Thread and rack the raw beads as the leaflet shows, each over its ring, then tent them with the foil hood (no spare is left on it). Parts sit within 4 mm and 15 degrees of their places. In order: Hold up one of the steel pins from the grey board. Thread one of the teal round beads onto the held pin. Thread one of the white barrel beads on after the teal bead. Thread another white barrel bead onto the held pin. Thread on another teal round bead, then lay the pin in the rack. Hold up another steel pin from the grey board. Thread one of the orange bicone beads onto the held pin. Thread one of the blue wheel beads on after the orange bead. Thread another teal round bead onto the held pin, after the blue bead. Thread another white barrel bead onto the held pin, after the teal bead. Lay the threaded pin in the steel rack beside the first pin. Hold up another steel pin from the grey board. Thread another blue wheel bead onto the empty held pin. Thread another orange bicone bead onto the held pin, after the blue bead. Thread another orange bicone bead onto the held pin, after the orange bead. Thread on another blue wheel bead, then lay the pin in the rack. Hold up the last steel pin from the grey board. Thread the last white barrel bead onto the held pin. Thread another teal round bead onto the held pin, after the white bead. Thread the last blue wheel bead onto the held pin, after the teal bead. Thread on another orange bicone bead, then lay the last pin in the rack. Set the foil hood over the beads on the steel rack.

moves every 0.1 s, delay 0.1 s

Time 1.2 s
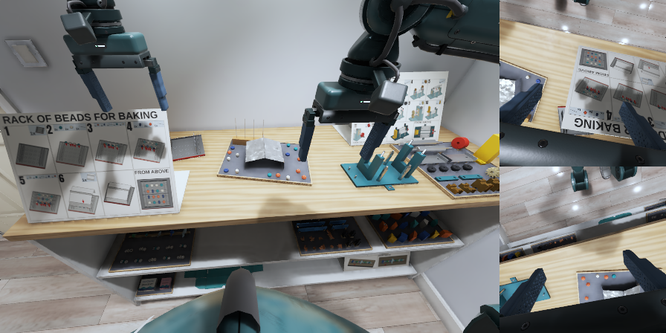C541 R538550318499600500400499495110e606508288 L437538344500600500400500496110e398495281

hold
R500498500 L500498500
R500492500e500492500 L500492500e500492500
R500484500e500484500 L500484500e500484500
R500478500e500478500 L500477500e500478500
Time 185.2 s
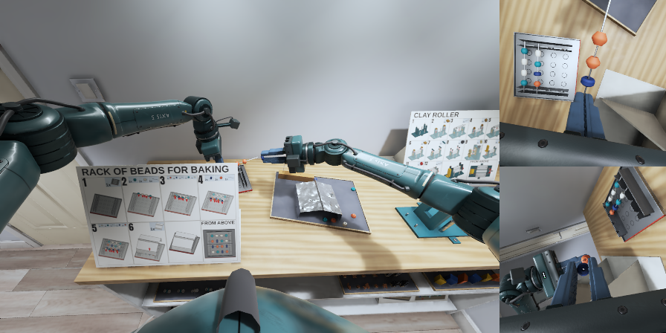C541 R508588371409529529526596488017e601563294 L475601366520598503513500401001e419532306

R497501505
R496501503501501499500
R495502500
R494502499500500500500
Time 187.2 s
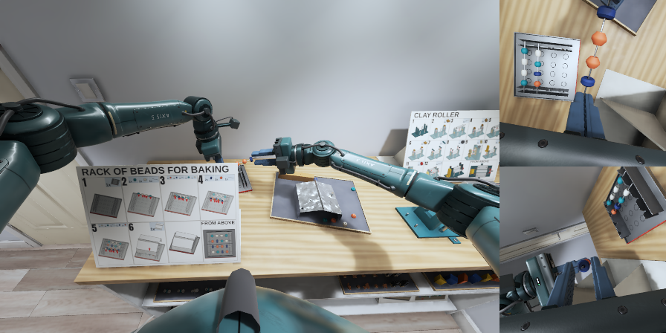C541 R503590370410532529529595488024e600562296 L475601366520598503513500401001e419532306

R526496490499502484500 L500500500500499501500
R529500495498502482500 L498500500499498503500
R531504501498502481500 L496500499499497507500
R532506504498502481500 L494501499498496511500
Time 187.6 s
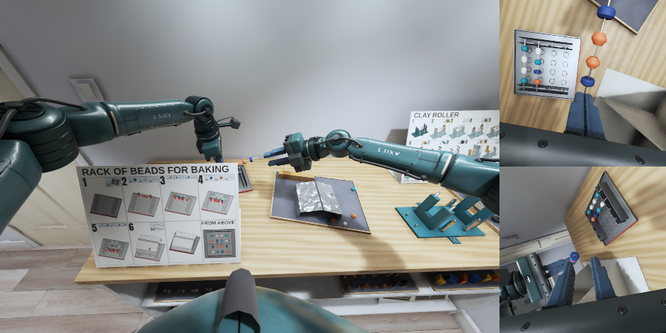C541 R515590368421554531551584485024e607546295 L474601366515599502515500401001e420531307

R532506504498502481500 L492501499497494514500
R532506505498502481500 L491501499497493515500
R532506505498502481500e498476502 L492501499498494513500
R532506505498502481500e496477503 L495501499498496510500
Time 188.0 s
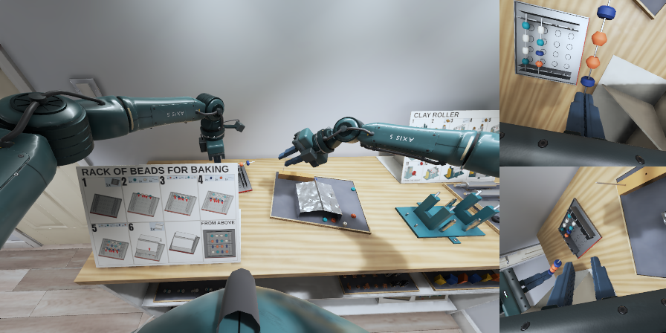C541 R528593370440574531572567481024e607536295 L471602366495600499524500403001e428530308

R532505505499502481500 L497500499499498506500
R533506505499502481500
R533504505498502481500
R532504505498502481500
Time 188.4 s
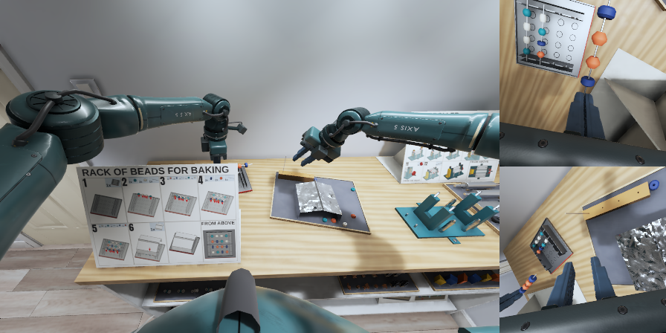C541 R542595372463588531587544477024e606529296 L470602366490599498526500403001e431529309

R532504505498502481500
R533504505498502481500
R532503505498502481500
R532503505499503482500
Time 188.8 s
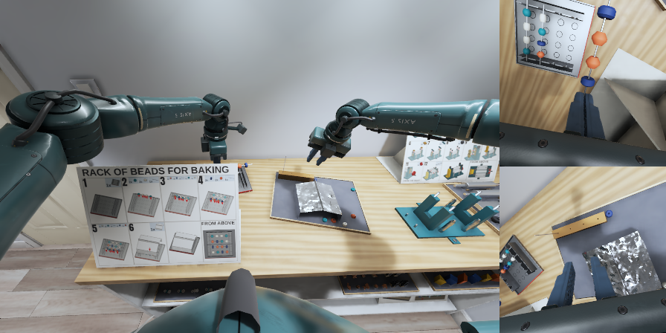C541 R556597374490595529595518474024e602525298 L470602366490599498526500403001e431529309

R528504504499502484500e490491505
R521505503499501488500
R512503501499501493500
R505502500500501497500
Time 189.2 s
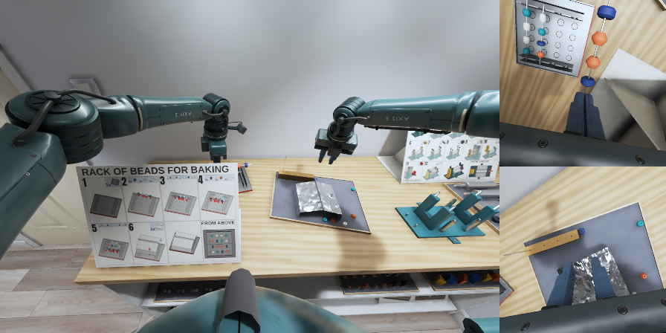C541 R565598375507596528596501471024e599522299 L470601366490599498526500403001e431529309

hold
hold
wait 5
R500501500
L499500500 B500500498
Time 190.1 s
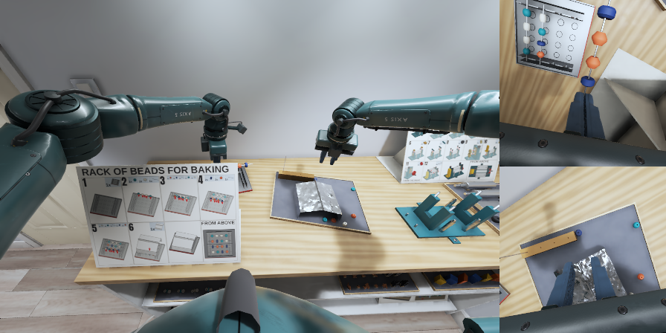C541 R565598375508596528596500471024e599522299 L470601366490599498526500403001e431529309

L497500499500499500500 B500500497
L495500499 B500501495
L493500499500498500500 B500501493
L491500499500498500500 B500501491
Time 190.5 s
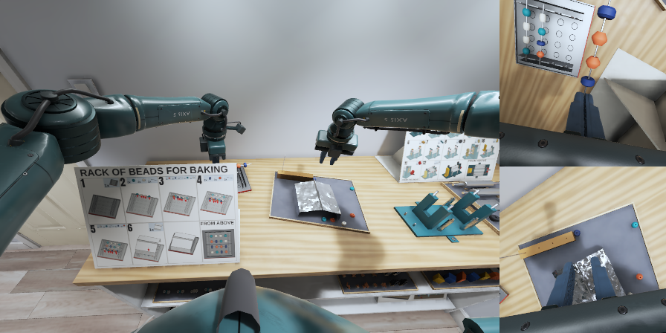C541 R565599375508596528596500471024e599522299 L469601365490599498527500404001e429529309

L490500498500498500500 B499501489
R500500500 L490500498500498500500 B499501488
L488500497500497500500 B500501486
L486500497500496500500 B500502485
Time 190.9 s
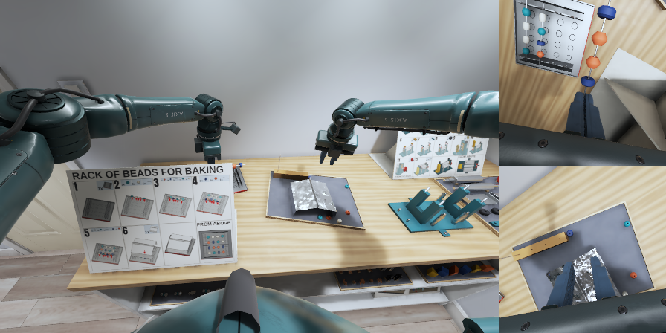C541 R565599375508596528596500471024e599522299 L464602365490599497530500405001e425528308

L485500496499496500500 B500502483
L483499495500497500500 B499502482
L483499495500497500500 B499502480
L482500495500496500500 B499502479
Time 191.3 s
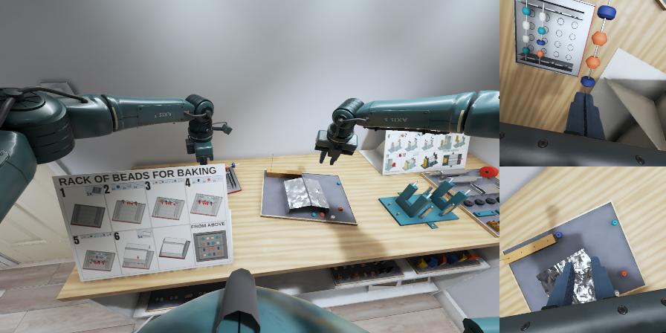C541 R565599375508596528596500471024e599522299 L458601363490599497535500406001e419527306

L481501494500495500500 B500502478
L481501493500495500500 B500503478
L480500493499495500500 B499503477
L479499492500495500500 B499503476
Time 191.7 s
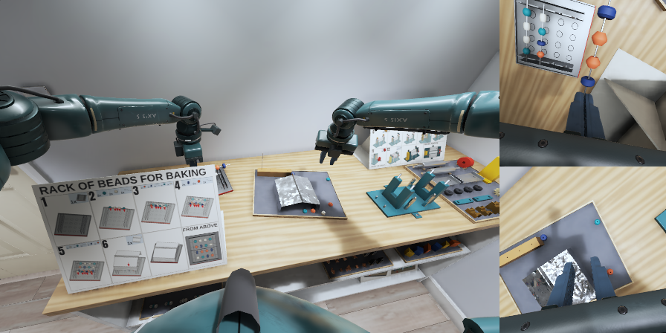C541 R565599375508596528596500471024e599522298 L450602360490599496541500409001e412526304

L479499491500495500500 B499502476
L480500491500495500500e484493491 B499502476
L479501492500495500500e484496491 B499503475
L480500491500495500500e483498490 B500503475
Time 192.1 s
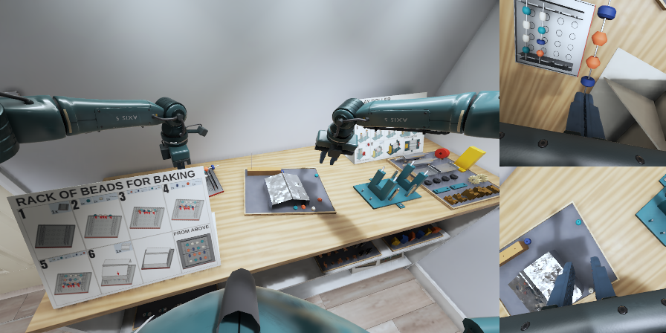C541 R565599375508596528596500471024e600522298 L441602356491599495548500412001e404525300

L479500490499495500500e484498490 B500503475
L480500490499496500500 B499503475
L481500489500495500500 B499503475
L481500489500495500500 B499502476
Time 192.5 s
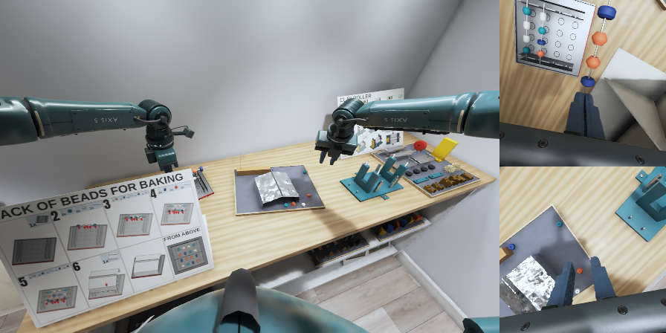C541 R565599375508596528596500471024e600522298 L432602352491599494554500416001e397524295

L481500490500495500500 B499502477
L483500490500496500500 B499502478
L484500490500496500500 B500503479
L484500490500496500500 B500502480
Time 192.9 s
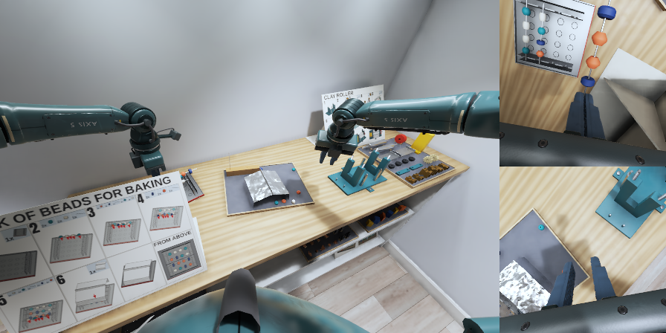C541 R565599375508596528596500471024e599522299 L425602348492599494560500420001e391524290

L485500491500496500500 B500502481
L487500491500496500500 B499502482
L488500491500497500500 B499502483
L488500491500497500500 B499502485
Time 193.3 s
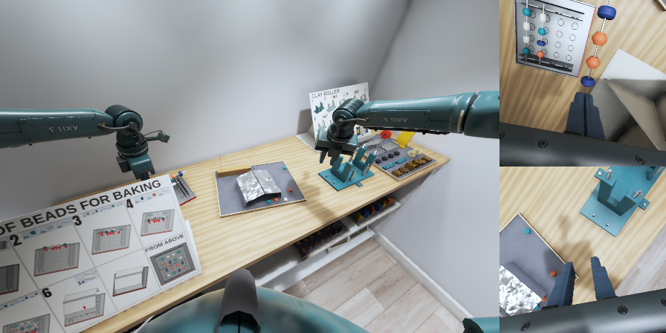C541 R565599375508596528596500471024e599522299 L418602344492599494564500423001e386524286

L490500493500497500500 B500501486
L492500494 B500501488
L493500495499498500500 B500501490
L494500495 B500501492
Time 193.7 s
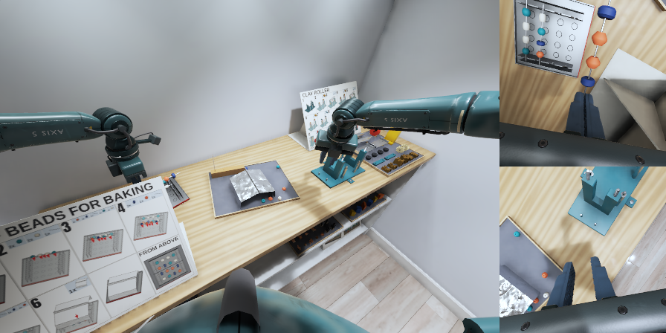C541 R565599375508596528596500471024e599522299 L414602341492599493567500425001e383524282

L495500496500498500500 B500501493
L496500497 B500501495
B500500497
L499500499
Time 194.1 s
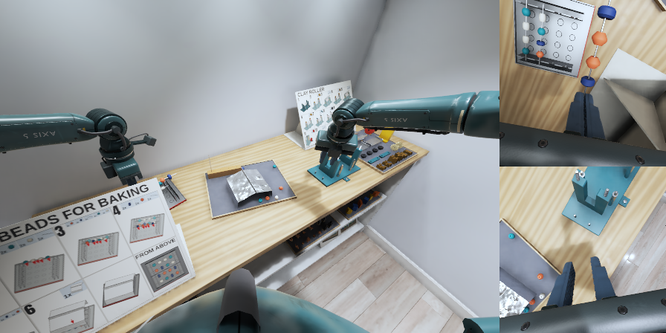C541 R565599375508596528596500471024e599522299 L412602339492599493568500427001e382524280

hold
hold
hold
L498504502
L495508505
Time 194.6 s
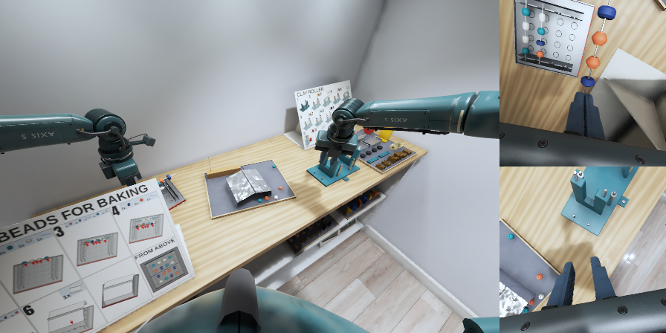C541 R565599375508596528596500471024e599522299 L412602339492599493568500427001e382524281

L490516510
L486523515
L482530520
L479532522
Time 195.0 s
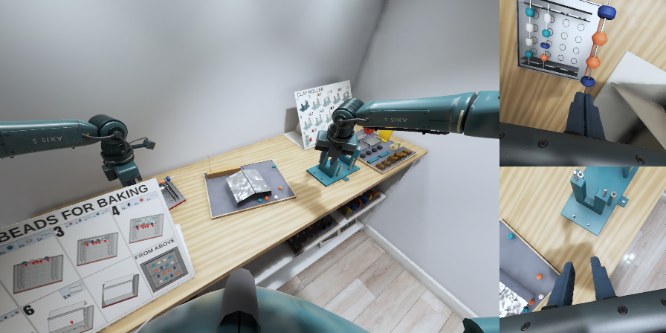C541 R565599375508596528596500471024e599522299 L408609344492599492568500427001e384529284

L480530521
L484526517
L490520511
L495513506
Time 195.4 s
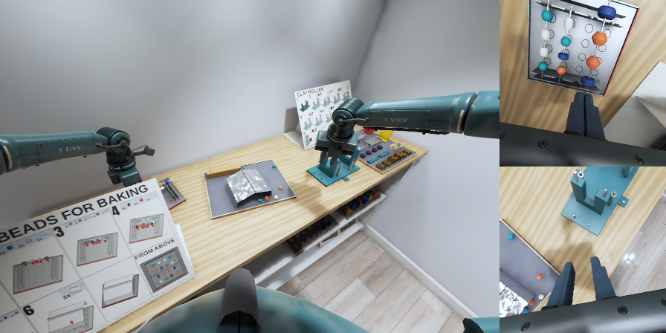C541 R565599375508596528596500471024e599522299 L400622352492599492568500427001e389537289

L499506502
hold
L500500500
hold
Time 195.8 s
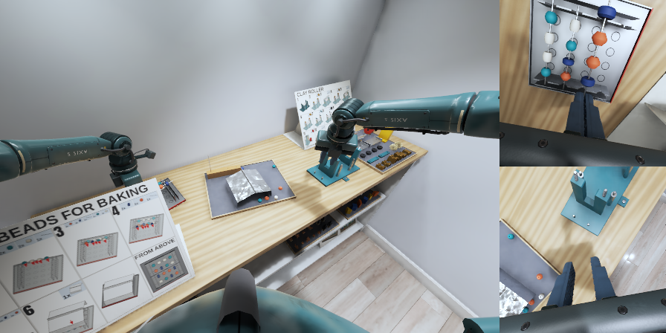C541 R565599375508596528596500471024e599522299 L399624353492599493568500427001e389538290

L499501500
L498503498
L495506496
L492511494500501499500
L491516493
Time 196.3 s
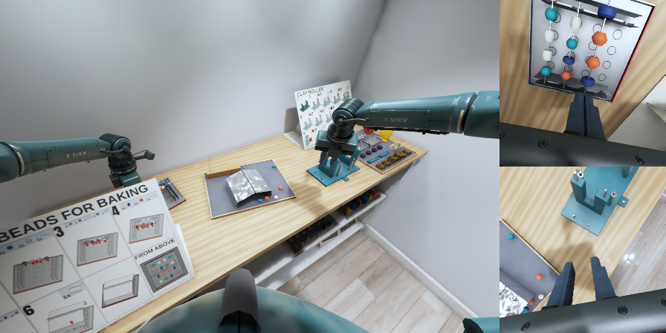C541 R565599375508596528596500471024e599522299 L398626352492599493568500427001e388539289

L494515495
L498512498
L500508500
L500506501
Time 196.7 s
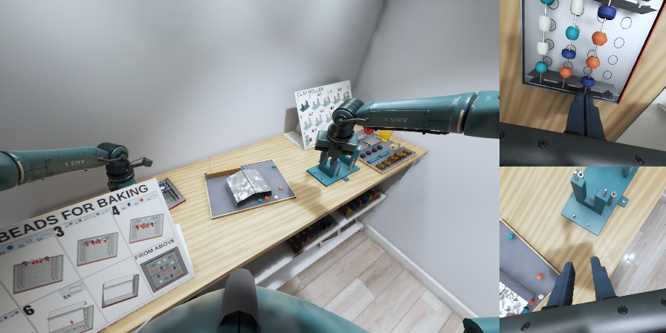C541 R565599375508596528596500471024e599522299 L396632350493599493568499426001e388542289

L500504500
hold
hold
hold
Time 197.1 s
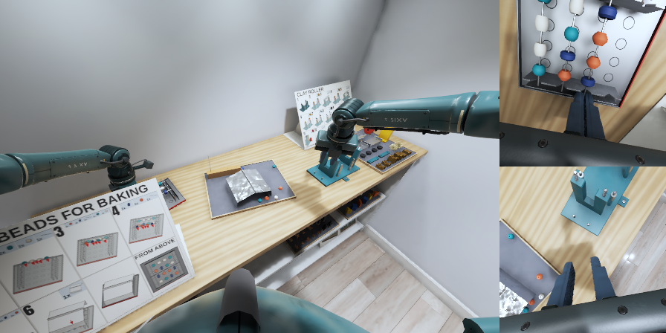C541 R565599375508596528596500471024e599522299 L396633350493600493568499426001e388542289

hold
L500500501501500500517
hold
L500500500
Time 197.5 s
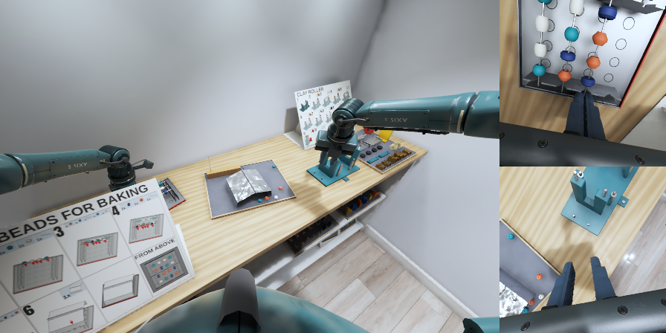C541 R565599375508596528596500471024e599522299 L396633350493600494568500426010e388542289

hold
hold
hold
L500495500
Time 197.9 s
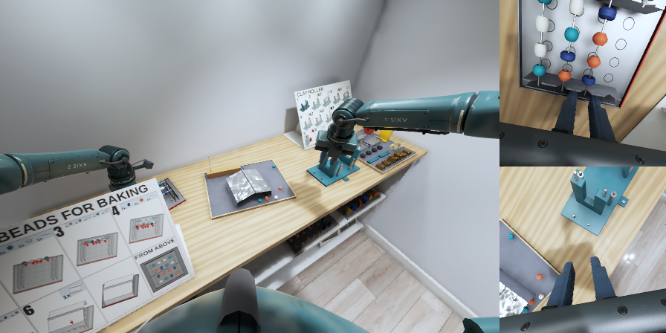C541 R565599375508596528596500471024e599522299 L396633350493600494568500426018e388542289

L500488500
L503476499500499500500
L507463497502498498500e491478491
L512455496504497496500
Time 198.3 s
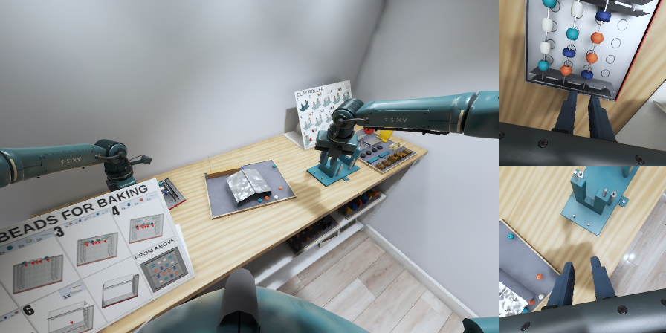C541 R565599375508596528596500471024e599522299 L397624350494600495569500427018e385536286

L517453494505495495500
L522455492506494495500
L526457492506494494500
L529460490506495494500
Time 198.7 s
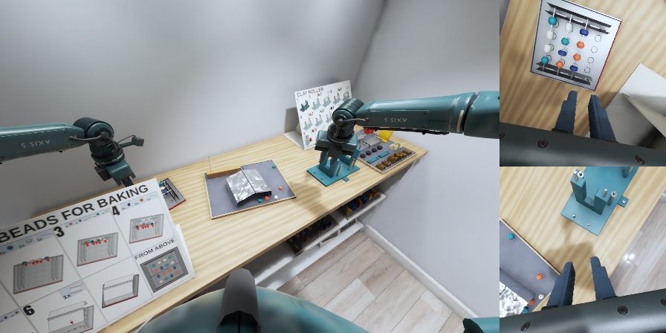C541 R565599375508596528596500471024e599522299 L406604347502600504574501433018e379528278

L533462489506495494500
L535465489506494494500e495486488
L536467489506494494500
L532473490505495495500
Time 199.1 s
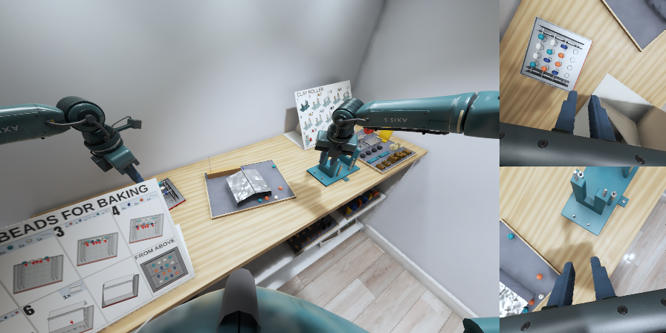C541 R565599375508596528596500471024e599522299 L420589342509599514580501440018e376522272

L523481492503497496500
L513490496
L505496499501500499500
hold
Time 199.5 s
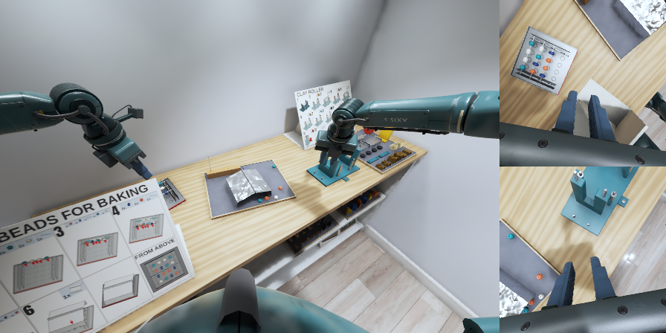C541 R565599375508596528596500471024e599522299 L427583340512598517581500442018e376521271

L500501500500500500500
hold
hold
L501500501 B500500501
L502500501 B500500502
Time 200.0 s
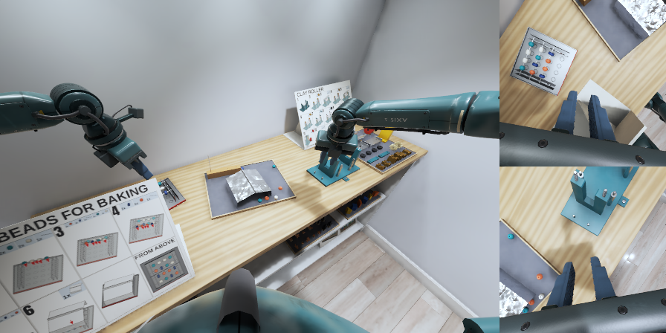C541 R565599375508596528596500471024e599522299 L427584340512598517581500442018e376521271

L503500502500501500500 B500499504
L503500502 B500499505
L504500503500501500500 B500499506
L505500504500501500500 B500499507
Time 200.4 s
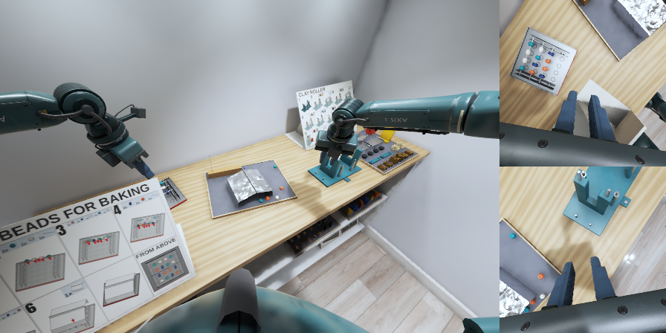C541 R565599375508596528596500471024e599522300 L428584341512598517581500441018e376520272

L506500504500502500500 B500498509
L507500504500502500500 B501498510
L508500505500502500500 B501498511
L508500506500503500500 B500498512
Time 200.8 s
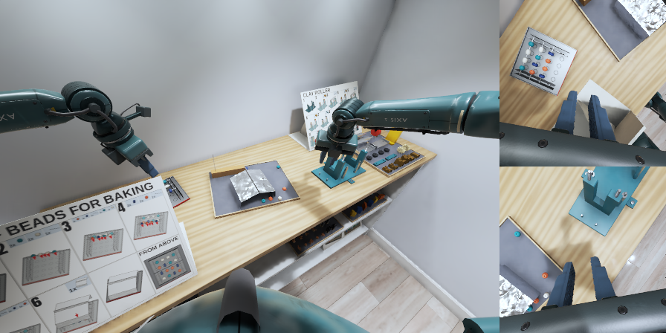C541 R565599375508596528596500471024e599522300 L431583343513598517579500439018e378520275

L509500506500503500500 B500498514
L510499505500503500500 B500498515
L511500506500503500500 B501498515
L511500507500503500500 B501497516
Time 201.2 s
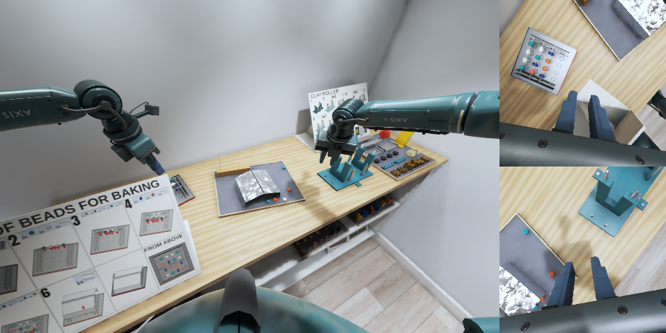C541 R565599375508596528596500471024e599522300 L435583345513598516576500436018e381520278

L512500507500503500500 B501497517
L513500507500504500500 B500497519
L514500507500504500500 B500497519
L514500507500504499500e511495510 B500497520
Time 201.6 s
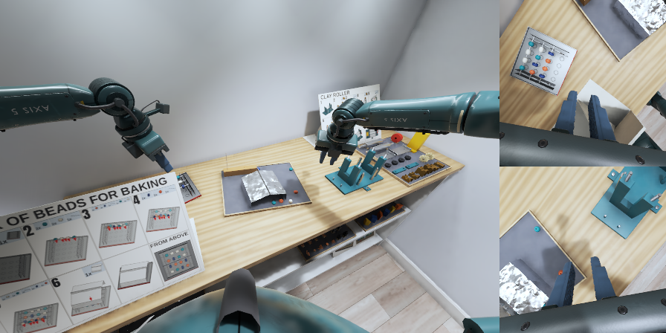C541 R565599375508596528596500471024e599522300 L440584348514598515573500432018e385519282

L515500508501504500500e511496510 B501496521
L515499508501504500500e511500511 B501496522
L517500507500505500500e512499511 B501496522
L517500507500505500500e513498511 B500497523
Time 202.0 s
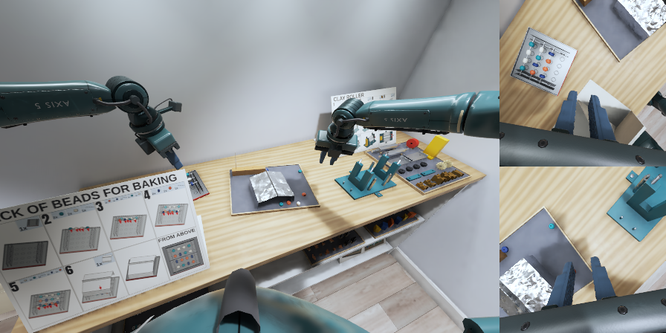C541 R565599375508596528596500471024e598522300 L447583352515598515569500427018e390518287

L517500507500505500500 B500496523
L517500507500505500500 B501496524
L519500507500504500500 B501496524
L519500507500505500500 B501496525
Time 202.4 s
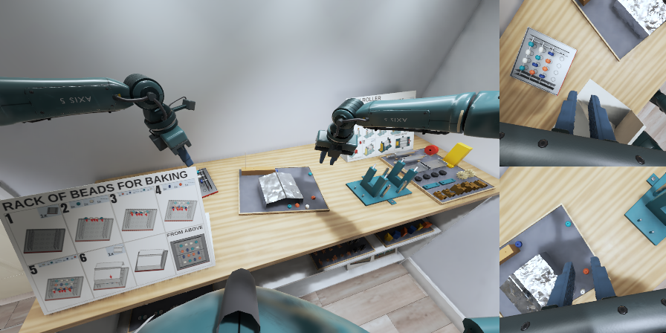C541 R565599375508596528596500471024e598522301 L454583355516598513563500422018e396518292

L519500506500505500500 B501496525
L519500506500505500500 B501496525
L520500506500505500500 B501496525
L520500506500505500500 B500496526
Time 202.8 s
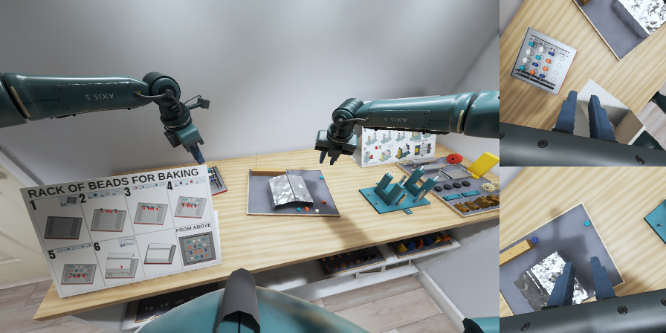C541 R565599375508596528596500471024e598522300 L463584357517598512557500418018e402519296

L520500505500505500500 B500496526
L520500504500505499500 B501495525
L520500504501505499500 B501495525
L520500504501505500500 B501496526
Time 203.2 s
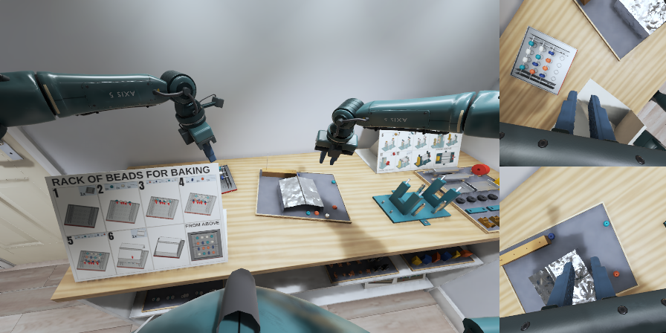C541 R565599375508596528596500471024e599522301 L471583359518598510551500414018e409520300

L520500503500505500500 B501496526
L519500503500505500500 B501496525
L520500503500505500500 B500496524
L520500502500505500500 B500496524
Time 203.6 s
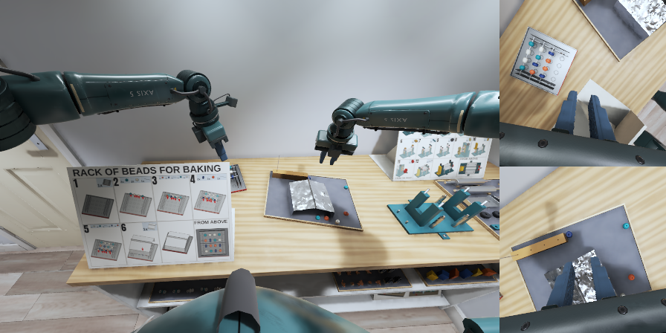C541 R565599375508596528596500471024e599522300 L480584361519598509544500410018e416521303

L519500501500504500500 B501496524
L518500502500504500500 B501496523
L518500502500505500500 B501496522
L518500501500505500500 B501497522
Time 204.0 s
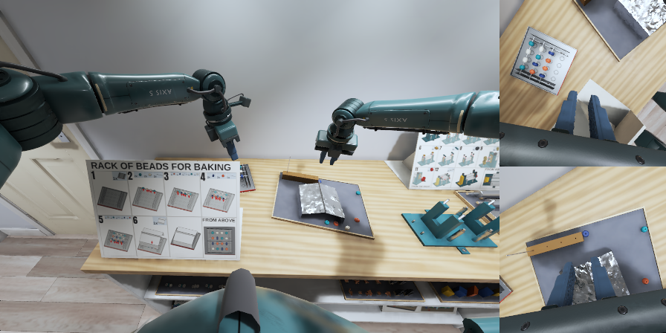C541 R565599375508596528596500471024e599522300 L488584361519598508538500408018e423522305

L517499500500504500500 B501497522
L516500500500504500500 B500497521
L516500500500504500500 B500496519
L516500499501504500500 B500497518
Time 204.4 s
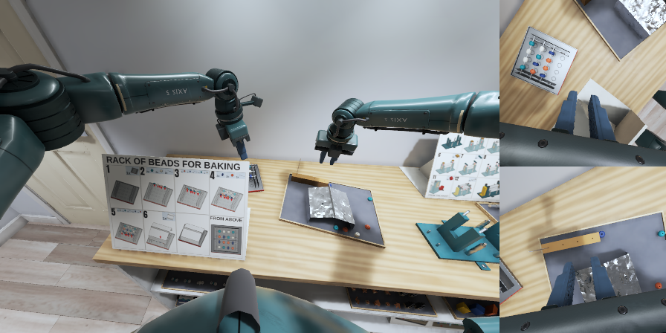C541 R565599375508596528596500471024e599522300 L495584361520598506532500405018e429523307

L515500500501503500500 B501497518
L513500500500503500500 B501497518
L512500500500503500500 B501497516
L513500499500503500500 B500498515
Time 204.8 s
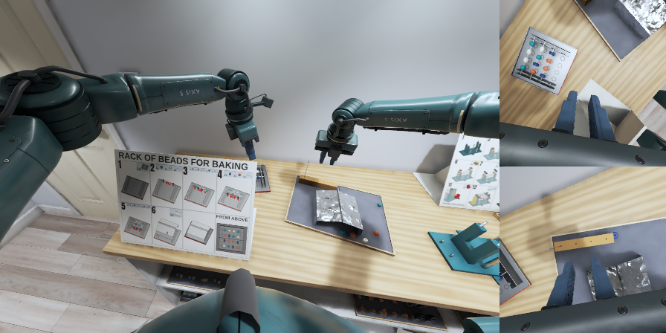C541 R565599375508596528596500471024e599522300 L501583361520598506528500404018e434523308

L512500499500503500500 B500498514
L510500499500503500500 B500498513
L508500499500502500500 B500498512
L508500499500502500500 B500498511
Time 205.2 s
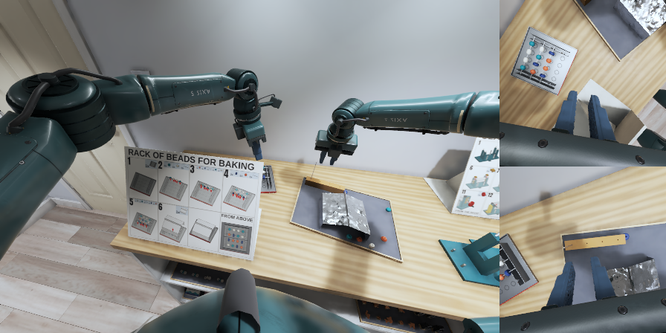C541 R565599375508596528596500471024e599522300 L506583361520598505523500403018e438524308

L508500499500502500500 B501498509
L507500499 B501498508
L506500500500501500500 B500499507
L504500500 B500499506
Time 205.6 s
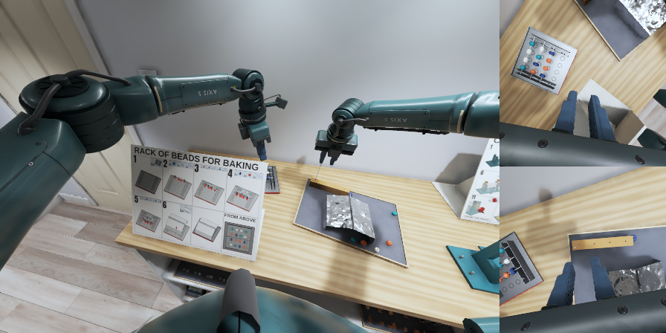C541 R565599375508596528596500471024e599522300 L509583361520598504521500402018e441524308

L503500499500501500500 B500500505
L502500500500501500500
L502500500 B500500502
hold
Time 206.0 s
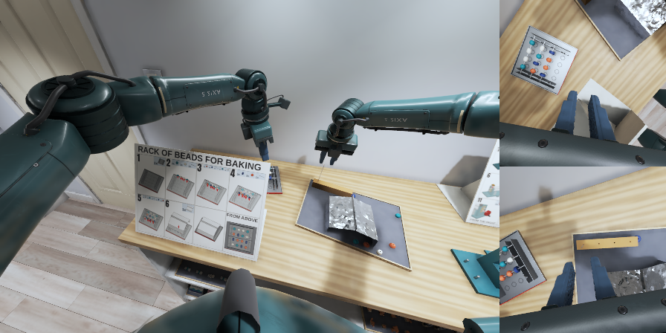C541 R565599375508596528596500471024e599522299 L510583360520598504520500402018e442525309

hold
hold
hold
R501505503500500500492
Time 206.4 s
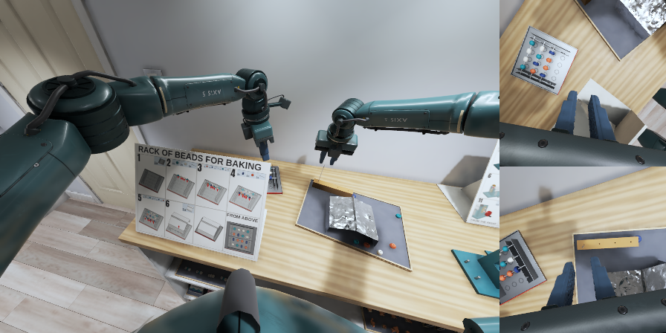C541 R565599375508596528596500471024e599522299 L510583360520598504520500402018e442525309

R503510506
R505518510
R506523512
R504522508
